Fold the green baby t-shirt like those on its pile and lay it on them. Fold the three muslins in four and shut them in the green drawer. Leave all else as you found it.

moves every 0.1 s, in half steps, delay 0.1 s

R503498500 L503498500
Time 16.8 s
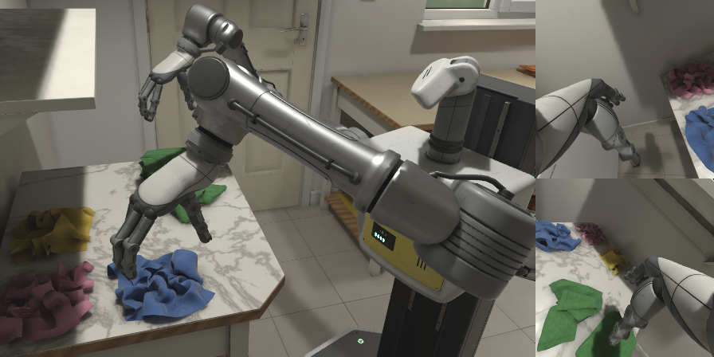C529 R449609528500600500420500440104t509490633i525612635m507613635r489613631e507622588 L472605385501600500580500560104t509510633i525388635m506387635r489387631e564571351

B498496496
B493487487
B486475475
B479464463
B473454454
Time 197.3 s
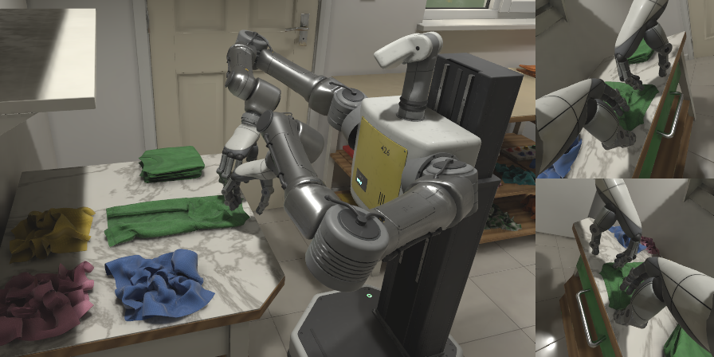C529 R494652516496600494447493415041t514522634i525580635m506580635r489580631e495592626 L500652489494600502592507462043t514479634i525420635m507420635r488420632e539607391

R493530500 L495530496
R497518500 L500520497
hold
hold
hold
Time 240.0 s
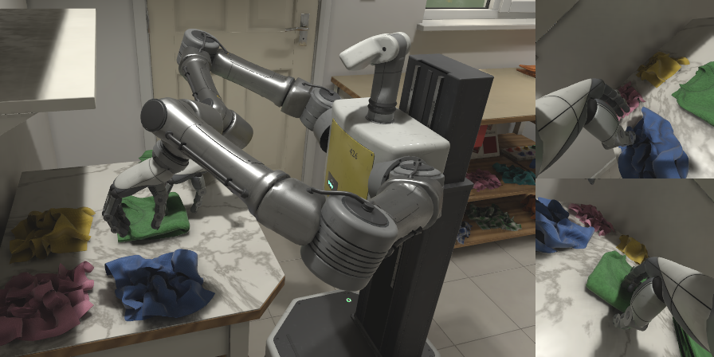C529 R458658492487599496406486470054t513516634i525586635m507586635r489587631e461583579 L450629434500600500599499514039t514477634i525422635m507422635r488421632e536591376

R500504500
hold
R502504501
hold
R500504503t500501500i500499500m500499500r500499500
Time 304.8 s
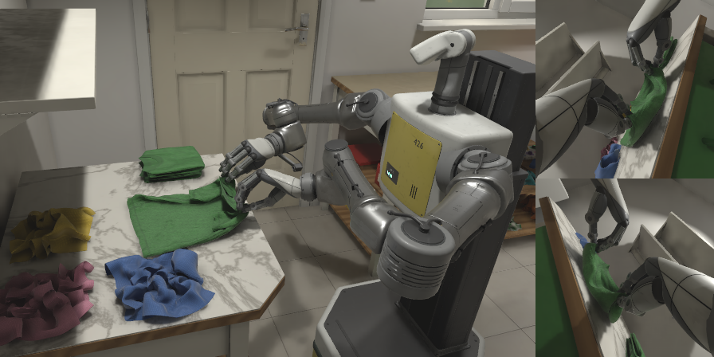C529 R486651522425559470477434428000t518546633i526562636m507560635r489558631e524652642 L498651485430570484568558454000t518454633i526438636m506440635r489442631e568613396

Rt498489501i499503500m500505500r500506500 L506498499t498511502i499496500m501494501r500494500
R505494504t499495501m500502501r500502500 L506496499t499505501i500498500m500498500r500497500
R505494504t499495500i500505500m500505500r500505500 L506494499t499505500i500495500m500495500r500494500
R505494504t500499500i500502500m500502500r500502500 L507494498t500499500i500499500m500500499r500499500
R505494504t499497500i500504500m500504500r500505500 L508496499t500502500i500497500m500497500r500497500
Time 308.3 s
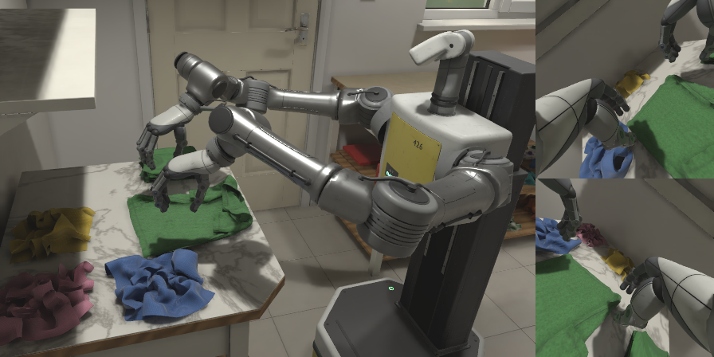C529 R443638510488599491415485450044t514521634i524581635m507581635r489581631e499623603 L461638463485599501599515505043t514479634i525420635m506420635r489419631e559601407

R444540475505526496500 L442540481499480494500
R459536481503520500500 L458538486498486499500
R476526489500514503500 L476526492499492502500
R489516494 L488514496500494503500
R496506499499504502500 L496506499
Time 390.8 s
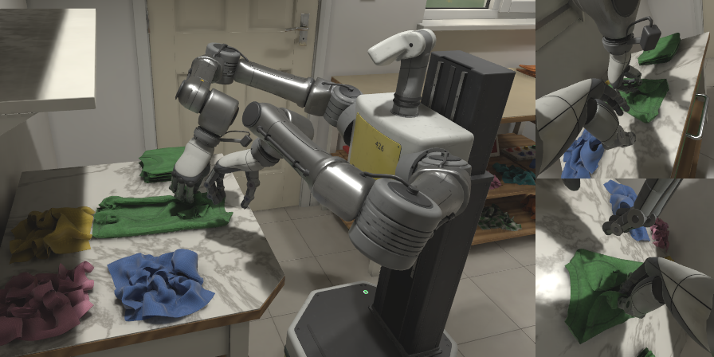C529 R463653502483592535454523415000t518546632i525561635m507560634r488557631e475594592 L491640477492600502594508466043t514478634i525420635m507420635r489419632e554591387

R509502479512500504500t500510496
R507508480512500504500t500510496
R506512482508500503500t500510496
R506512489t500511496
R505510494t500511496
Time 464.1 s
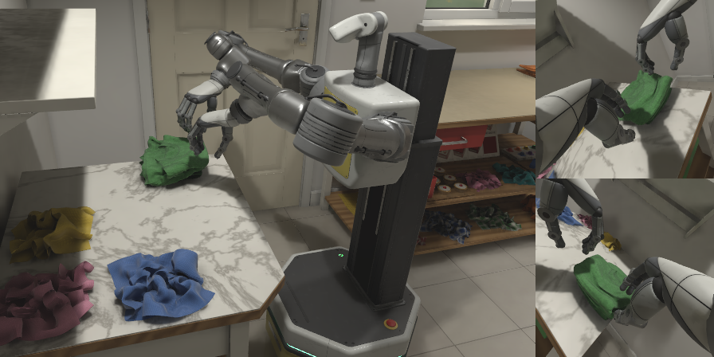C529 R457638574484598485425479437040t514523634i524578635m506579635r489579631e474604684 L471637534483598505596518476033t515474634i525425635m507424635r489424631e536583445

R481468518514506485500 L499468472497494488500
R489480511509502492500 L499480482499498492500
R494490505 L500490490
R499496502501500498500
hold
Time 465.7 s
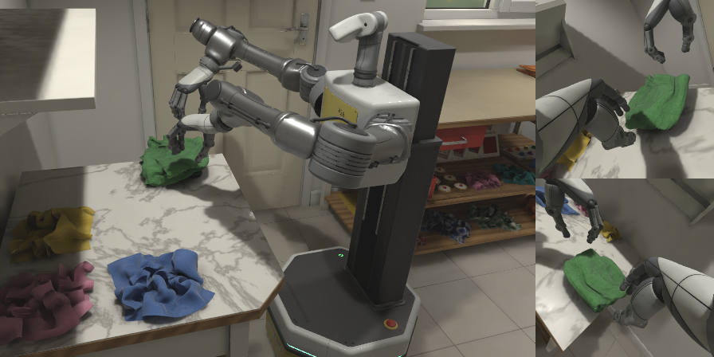C529 R454632578494600495422492438040t514523634i524578635m506579635r489579631e474600682 L457638526470594516585534459044t514479634i525419635m507419635r489418632e543593436

L478528496507518520500
L480532497508514516500
L481534498509512512500
L484534501509512512500
L486532502507510510500
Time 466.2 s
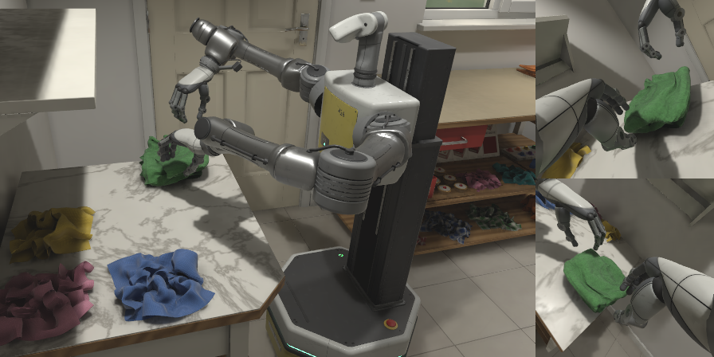C529 R454632578494600495422492438040t514523634i524578635m506579635r489579631e474600682 L452645526461588525574547451049t513482634i525416635m507416635r489416632e544601434

L489526504506508509500
L490518507505506506500
L490510510
L491508511502502501500
L496504509
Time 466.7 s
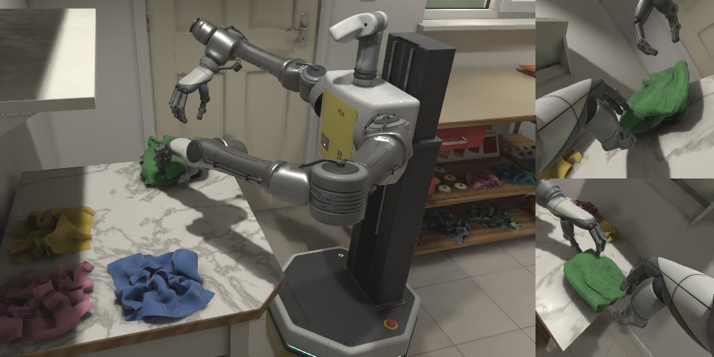C529 R454632578494600495422492438040t514523634i524578635m506579635r489579631e474600682 L448651528457585531568553449049t513482634i525416635m507416635r489416632e542607434

L498500506
hold
hold
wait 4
L503498502
hold
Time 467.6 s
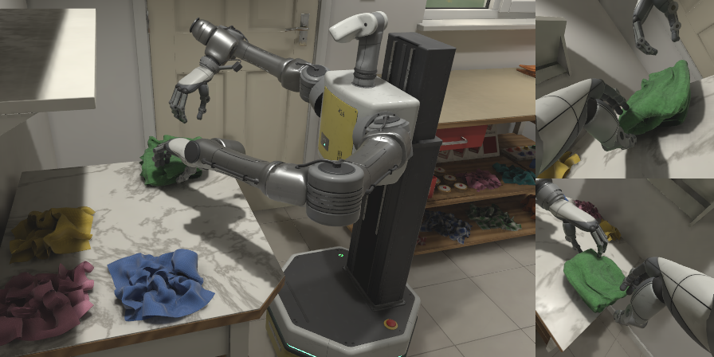C529 R454632578494600495422492438040t514523634i524578635m506579635r489579631e474600682 L447651529458585532568553449049t513482634i525416635m507416635r489416632e541608435

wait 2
L503498500i500501500r500501500
hold
Lt500498500i499500500r500503500
L500496500t501493499i500502500m500501500r500505500
Lt500498500i500501500r500502500
L500496497t501497500i500505500m500504500r500503500
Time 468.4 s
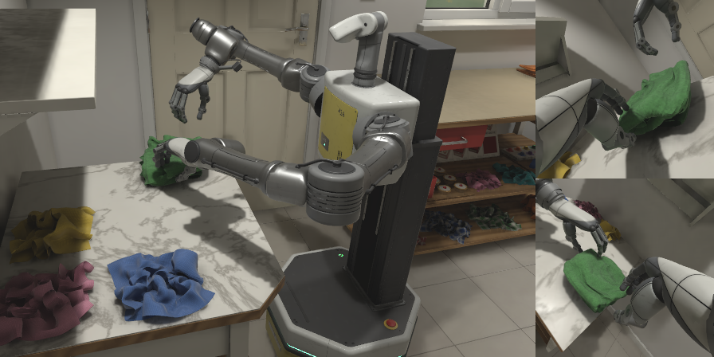C529 R454632578494600495422492438040t514523634i524578635m506579635r489579631e474600682 L447651528457585532568553449045t514478634i525418635m507417635r489420632e541608435

L501496498t500497500i500505500m500505500r500504500
L501496498i500505500
L502496501t501497500i500504500m500505500
Lt500497500i500505500m500505500r500504500
Lt500497500
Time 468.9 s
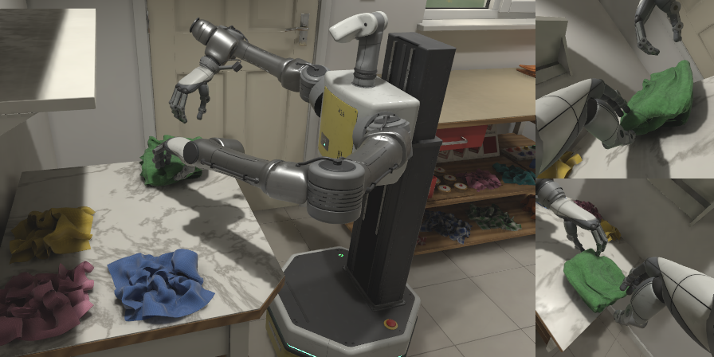C529 R454632578494600495422492438040t514523634i524578635m506579635r489579631e474600682 L447650528458585532568553449034t514474634i525425635m507424635r489425632e541607435

Lt500499500i500501500m500501500
Lt500493499i500504499m500502500r500505500
Lt501486497i499508498m500504499
Lt501483495i499510497m500505498
L502498501t501485496i499509498m500505499r500503500
Lt500490497m500504499r500503500
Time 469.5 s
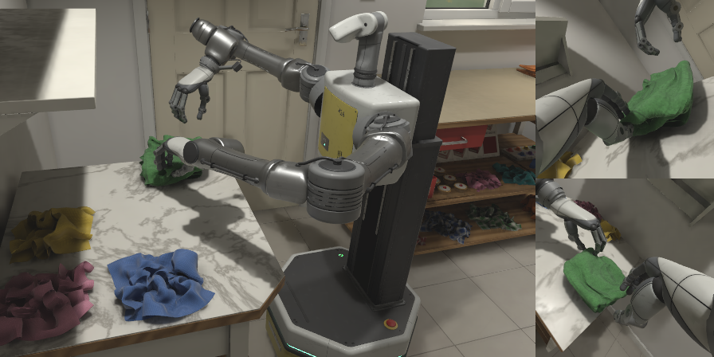C529 R454632578494600495422492438040t514523634i524578635m506579635r489579631e474600682 L447650528458585532568553449013t517461632i524434633m507430634r489431632e541607435

L502496501t499495499i500504500m500503500
Lt499495499i500505499m500504500r500503500
Lt499494499r500503500
Lt499493498i499506498m500504499r500503500
Lt499494498r500503500
Lt499496499i499506499m500503500r500503500
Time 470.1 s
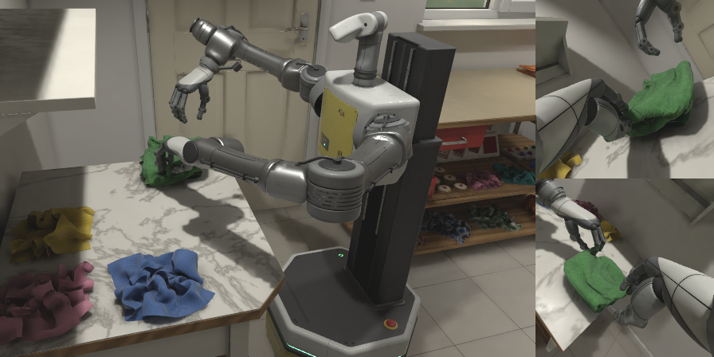C529 R454632578494600495422492438040t514523634i524578635m506579635r489579631e474600682 L447650528458585532568553449002t518454631i524438634m507436634r489437632e541607435

Lt499498499i500505499m500502500
Lt499499500i500504499
Lt499500500i500503499m500501500r500502500
Lt499502501i500502500
Lt500495499i499504499m500502500
Lt500488496i499508498m500504499
Lt501487495i499508497r500501500
Lt501488496i499509497m499504499
Lt501487496r500501500
Lt501487495i499509497m500504498r500501500
Lt501487495i499510497m500505498r500502500
L504496501t501487495
L503492502499500502500t501487495
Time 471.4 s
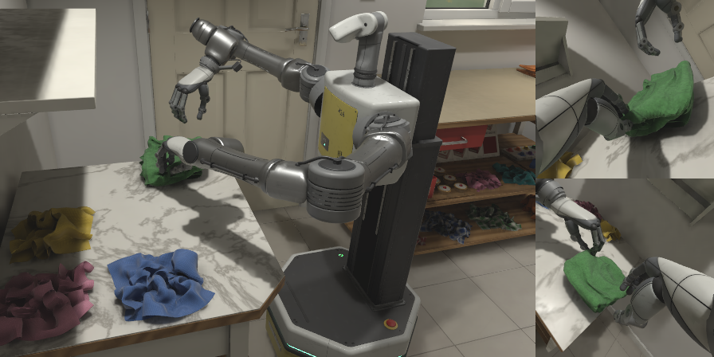C529 R454632578494600495422492438040t514523634i524578635m506579635r489579631e474600682 L447650528458585532568553449001t518456632i525439635m507438635r489442632e541607435

L505486504498498503500t501486495i498511496m500506498
L504478505496496505500t501486495
L505472506494494505500t501485494r500501500
L504466508494494505500t501485494
L506464509494494505500t501485494
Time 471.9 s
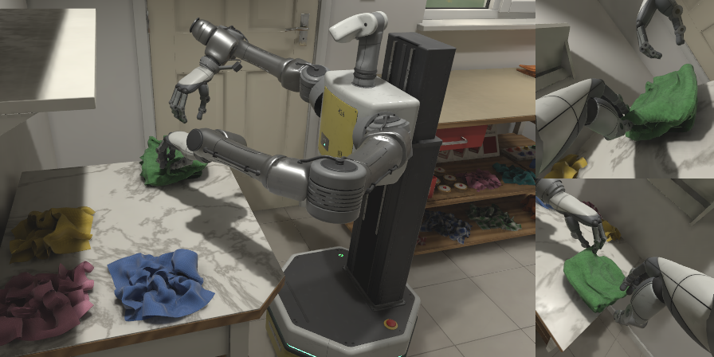C529 R454632578494600495422492438040t514523634i524578635m506579635r489579631e474600682 L447646528454584528568554450001t518456633i525440635m507438635r489444632e541606435

L506464509494492508500t501485494
L507466510494492508500t501485494
L507466510494492505500t501485494
L507466513495494504500t501485494
L509466514496494505500t501485494
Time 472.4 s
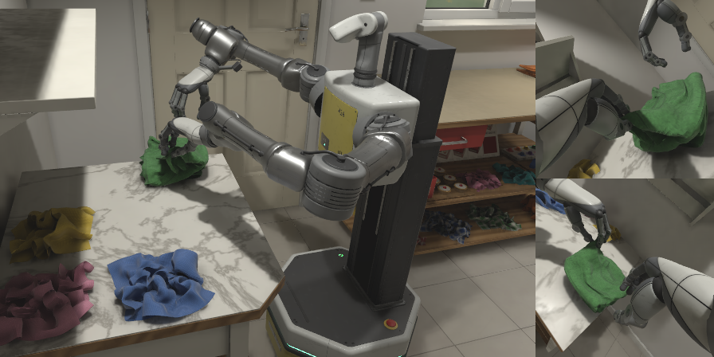C529 R454632578494600495422492438040t514523634i524578635m506579635r489579631e474600682 L448636531448583520568554451001t518456633i525440635m507438635r489445632e539604436

L511468516496492505500t501485494
L513468515495492504500t501485494e487478513
L512470517496494502500t501485494
L512474514498494503500t501485494
L509480512498494503500t501485494
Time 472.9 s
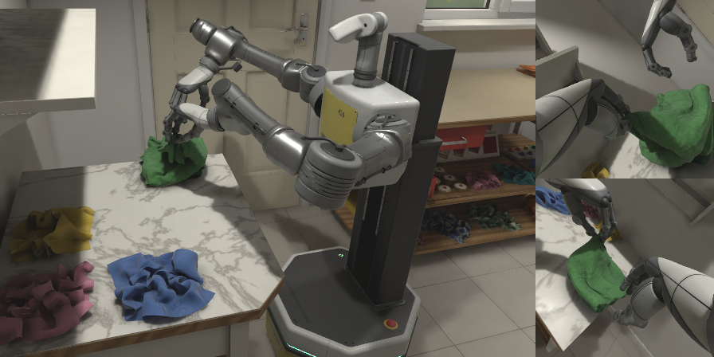C529 R454632578494600495422492438040t514523634i524578635m506579635r489579631e474600682 L450629534445582514569555453001t518456633i525440635m507438635r489445632e537600438

L507488508t501485494
L505492504t501485494
Lt501485494
Lt501485494
Lt501485494
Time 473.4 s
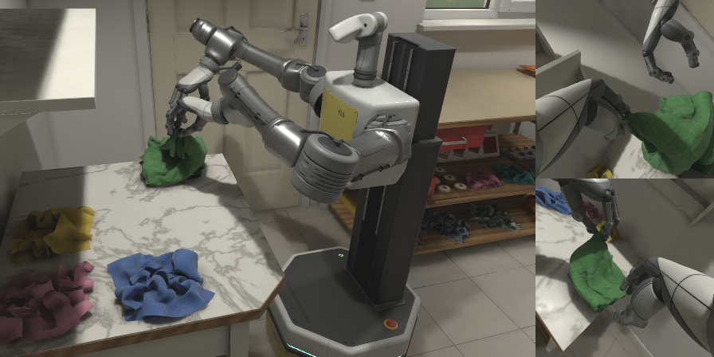C529 R454632578494600495422492438040t514523634i524578635m506579635r489579631e474600682 L451627536443582512570555454001t518456633i525440635m507438635r489445632e536598440

Lt501485494
Lt501485494
R497500500498500503500 Lt501485494
R493504500496498505500i500501500r500501500 Lt501485494
R483508499493494510500 Lt501485494
R474512498489492514500t500499500i500502500m500501500r500502500 Lt501485494
R467518497484490518500r500501500 Lt501485494
R467520497481488521500t500498500m500502500r500501500 Lt501485494
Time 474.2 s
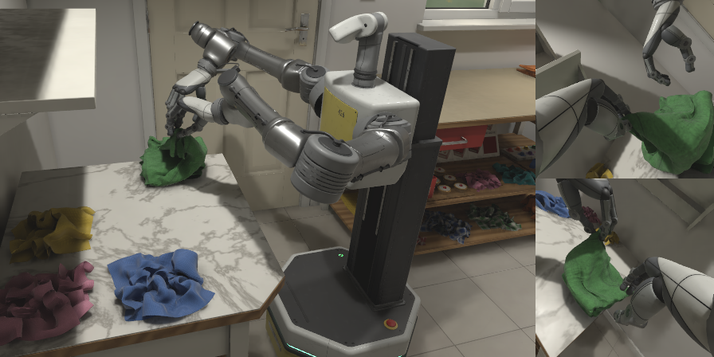C529 R450634578488599489425484436040t514523634i524579635m506579635r489580631e475603685 L451627536443582512570555454001t518456633i525440635m507438635r489445632e536598440

R470522497480488523500 Lt501485494
R474522495481488521500 Lt501485494
R475526493485490516500 Lt501485494
R478528493487492513500 Lt501485494
R482530491490494510500 Lt501485494
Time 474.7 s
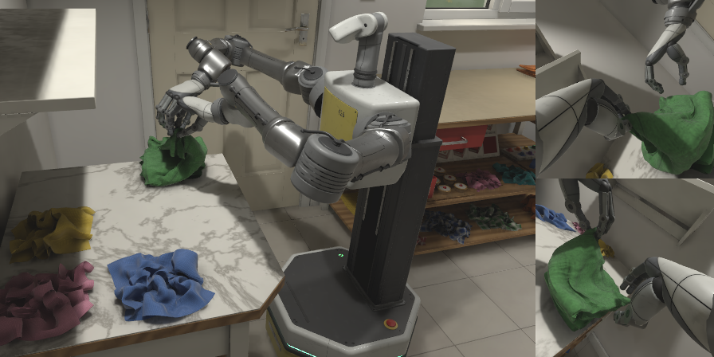C529 R441640576473592473436462433043t514521634i524580635m506581635r489581631e480610693 L451627536443582512570555454001t518456633i525440635m507438635r489445632e536598440

R483530489490494510500 Lt501485494
R484524488488494509500 Lt501485494
R489520489491494508500 Lt501485494
R491512488 Lt501485494
R494508488 Lt501485494
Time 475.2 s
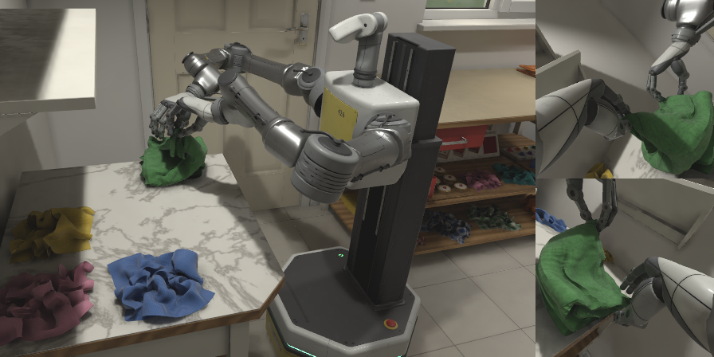C529 R436647573468587463443451434044t514521634i524580635m506581635r489581631e481618694 L451627536444582512570555454001t518456633i525440635m507438635r489445632e536598440

R497502490 Lt501485494
R500500493 Lt501485494
Lt501485494
Lt501485494
Lt501485494
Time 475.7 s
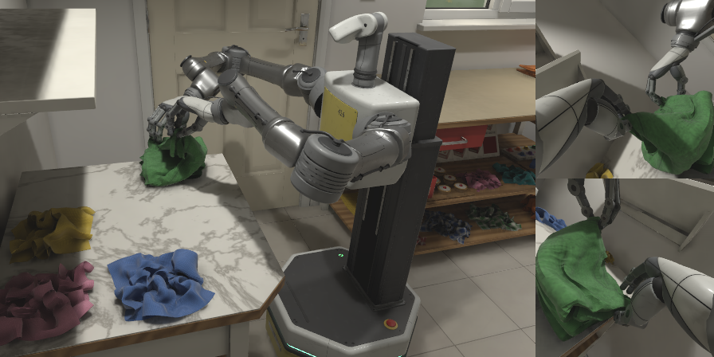C529 R435648571467587463444450434043t514521634i524580635m506581635r489581631e479619693 L451627536443582512570555454001t518456633i525440635m507438635r489445632e536598440

Lt501485494
Rt500501500m500499500 Lt501485494
Lt501485494
R503500500t500502500r500498500 Lt501485494
R503500500497500500500r500497500 Lt501485494
R503500500t500506499i500498500m500499500r500495500 Lt501485494
R503500500t500501500i500500501r500499500 Lt501485494
R504500498500498500500t500503500i500497500m500496500r500497500 Lt501485494
Rt500502500i500496500m500496500r500496500 Lt501485494
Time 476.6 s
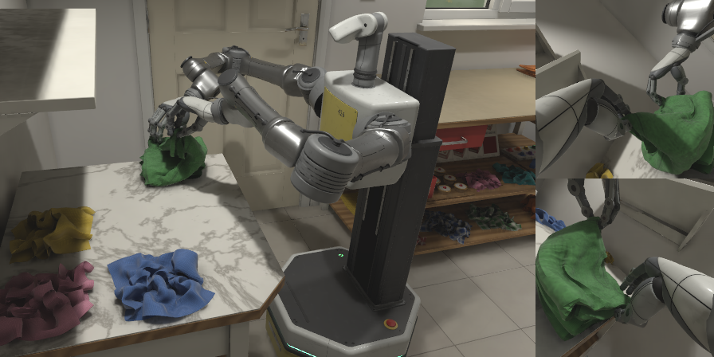C529 R435649571467586461444450434038t514525634i524580636m506579635r489577631e479620693 L451627536443582512570555454001t518456633i525440635m507438635r489445632e536598440

Rt501503500i500495500m500496500 Lt501485494
R503498500t501503500i500496500m500496500 Lt501485494
Rt500503500i500495500m500496500r500496500 Lt501485494
R504498498t500503500i500495500m500496500 Lt501485494
Rt500503500i500495500m500496500 Lt501485494
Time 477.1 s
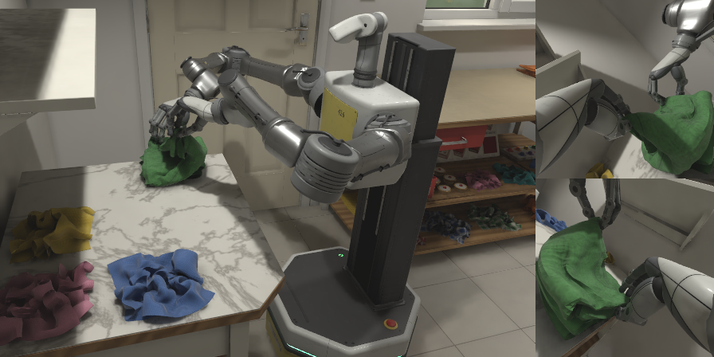C529 R435649571468586461444450434028t515529634i524573635m506573635r489571631e480620693 L451627536443582512570555454001t518456633i525440635m507438635r489445632e536598440

Rt500503500 Lt501485494
R503498500t500506499i500496499r500496500 Lt501485494
Rt501514497i500493498m500497499r500495500 Lt501485494
Rt502519494i499490497m500495498r500495500 Lt501485494
R503498500t501515495i499491497m500495498 Lt501485494
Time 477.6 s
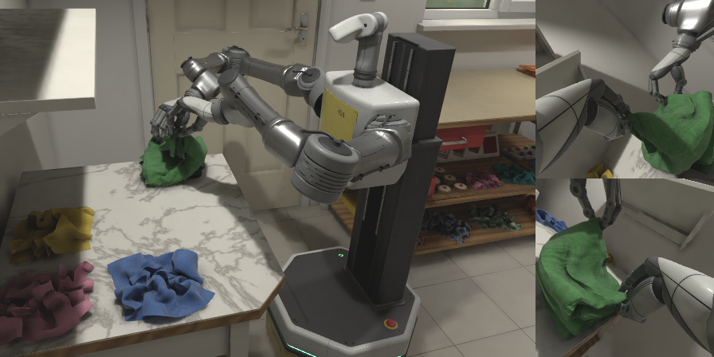C529 R435649571468586461444450434011t517539632i524564634m506568634r489566632e479620693 L451627536443582512570555454001t518456633i525440635m507438635r489445632e536598440

Rt500510496m500496499r500497500 Lt501485494
Rt500508498m500497500 Lt501485494
Rt500508497i499494498 Lt501485494
Rt500507498m500498500r500499500 Lt501485494
Rt499505498i500494499r500498500 Lt501485494
Rt499503499i500495499 Lt501485494
Rt499502500m500499500 Lt501485494
Rt499501500i499497499r500499500 Lt501485494
Rt500508498i499494499m500498500 Lt501485494
Rt500512496i499491498m500496499r500499500 Lt501485494
Rt501512495i499491497r500499500 Lt501485494
Rt501513495i499490496m500495498r500498500 Lt501485494
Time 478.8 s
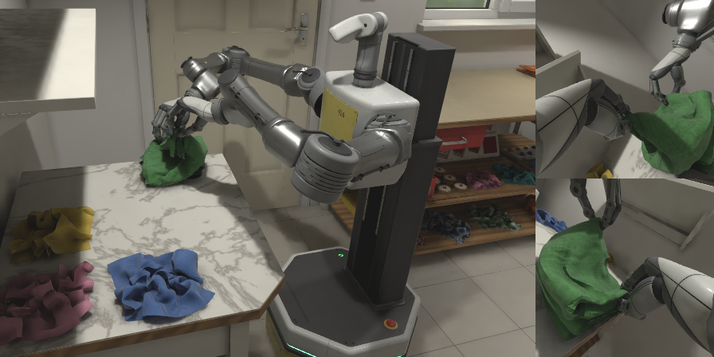C529 R435649571468586461444450434002t518544632i525561635m506562634r489560632e479620693 L451627536443582512570555454001t518456633i525440635m507438635r489445632e536598440

Rt501513495 Lt501485494
Rt501513496m500496499 Lt501485494
Rt501513495i498490497r500499500 Lt501485494
Rt501513495 Lt501485494
R504494498t501513495m500496499r500499500 L504498498t501485494
R506490499499502502500t501514495i498489496r500499500 L505498496500498500500t501485494
R507482498499502504500t501514495r500499500 L508498493t501485494
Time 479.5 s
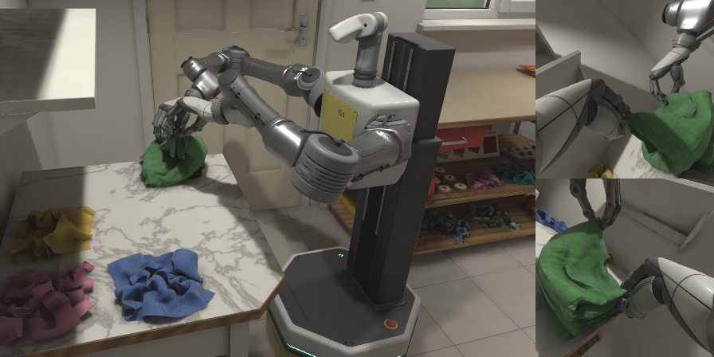C529 R435648571468586461444450434000t518544632i525561635m507560634r489557632e479620693 L451627536443582512570555454001t518456633i525440635m507438635r489445632e536598439

R508474499501502506500t501514495i498488496r500499500 L510496493502496501500t501485494
R510466500500504507500t501514494m499496498r500499500 L513494490502494501500t501485494
R513464500500504507500t501515494r500499500 L513492490502494501500t501485494
R513464500501504508500t501515494e496482495 L514492491500494500500t501485494
R513464500501504508500t501515494 L515492494502494501500t501485494
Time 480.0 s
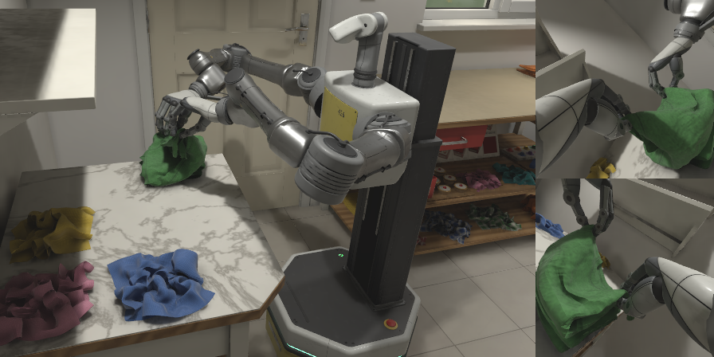C529 R437641571462584462445446436000t518544633i525561636m506559634r489556632e479618693 L453626533443581510571556458001t518456633i525440635m507438635r489445632e537598438

R513464503498502509500t501515494 L512492494500494503500t501485494
R513466503498502509500t501515494 L511490496500494503500t501485494
R513464503498502509500t501515494 L512488497500496503500t501485494
R516464502498502506500t501515494 L514486495499496504500t501485494
R518466503498502506500t501515494 L514486495499494504500t501485494
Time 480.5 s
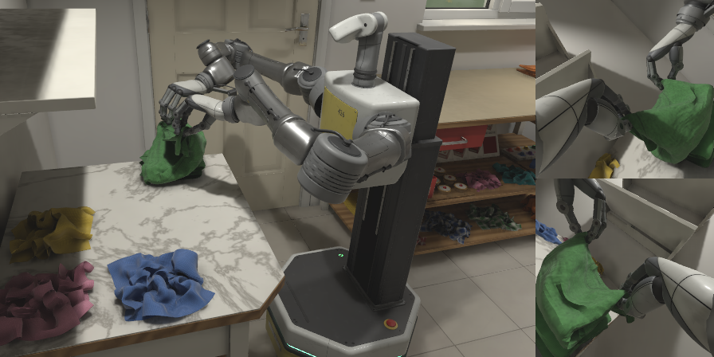C529 R440631571455581462448441438000t518544633i525561636m506559634r489556632e480613693 L456623532440580508572558462001t518456633i525440635m507438635r489445632e539597438

R518466503500502507500t501515494 L512486497499494504500t501485494
R518466503498502509500t501515494 L511484499502494504500t501485494
R518466503498502506500t501515494 L511484499502496504500t501485494
R518470503498502506500t501515494 L508484499500496503500t501485494
R516474502498500506500t501515494 L508486499499496504500t501485494
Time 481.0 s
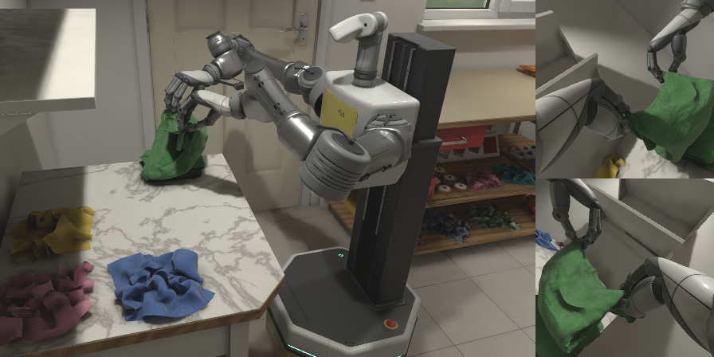C529 R444623572449577461451437440000t518544633i525561636m506559634r489556632e481609694 L458619531437578505572561466001t518456633i525440635m507438635r489445632e540596438

R512482501499500504500t501515494 L507488500t501485494
R507488500t501515494 Lt501485494
Rt501515494 L503496500500498500500t501485494
Rt501515494 Lt501485494
Rt501515494 Lt501485494
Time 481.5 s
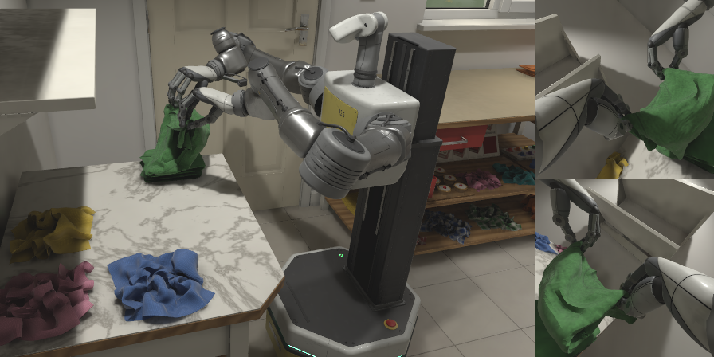C529 R445620572448576461452436440000t518544633i525561636m506559634r489556632e482608694 L459618531436577504572562467001t518456633i525440635m507438635r489445632e539595438

Rt501515494 Lt501485494
R503496500t501515494 L503496500t501485494
R502492501t501515494 L503492500t501485494
R502484501497500500500t501515494 L501486498503502500500t501485494
R500474500496498499500t501515494 L498476499507502500500t501485494
R497464500494498498500t501515494 L497466498510504500500t501485494
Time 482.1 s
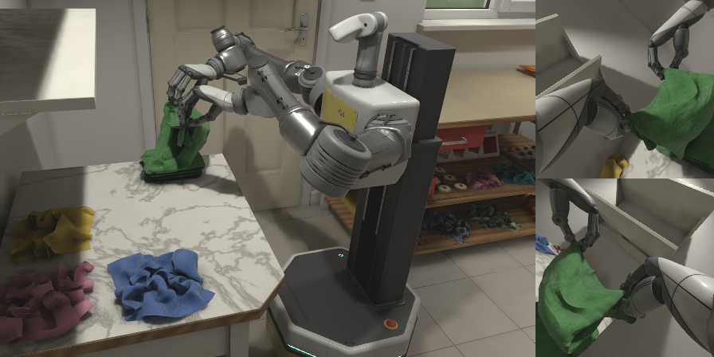C529 R445619573448576460452435441000t518544633i525561636m506559634r489556632e482607694 L459616531436577505572562467001t518456633i525440635m507438635r489445632e540594438

R494454501494498498500t501515494 L495456496510504500500t501485494
R494448501493498500500t501515494 L495452494510504500500t501485494
R494446501491496498500t501515494 L495450494512504501500t501485494
R496446499491496498500t501515494 L496448495512504501500t501485494
R494446501491496498500t501515494 L495448496512504501500t501485494
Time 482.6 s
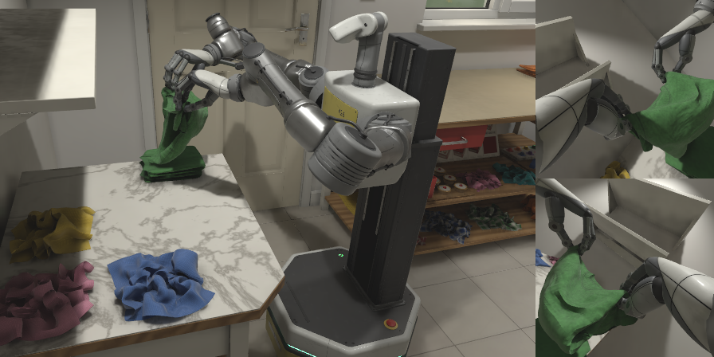C529 R443607573451574454452433444000t518544633i525561636m506559634r489556632e483604695 L457605531436576515570565471001t518456633i525440635m507438635r489445632e543592437

R496446499491496498500t501515494 L495448496513504500500t501485494
R496448499491498498500t501515494 L495448496510504500500t501485494
R497446498493498500500t501515494 L496448495509502502500t501485494
R498446499t501515494r500499500 L497448498505500504500t501485494
R498446499t501515494 L497448498502498504500t501485495
